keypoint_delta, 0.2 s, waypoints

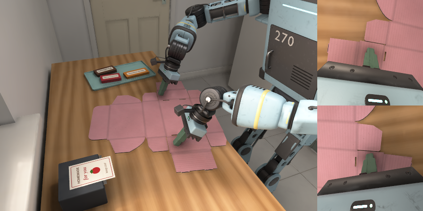R 19 556 847, -32 94 -13, -40 -1 91, 0. L 72 555 534, -48 88 -3, -8 -1 100, 0. Base. Camera 1434, 1 60 80, 100 -1 0

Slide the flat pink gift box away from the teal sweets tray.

R517507481508502499506502498 L536502486522511503525511494 B500500500
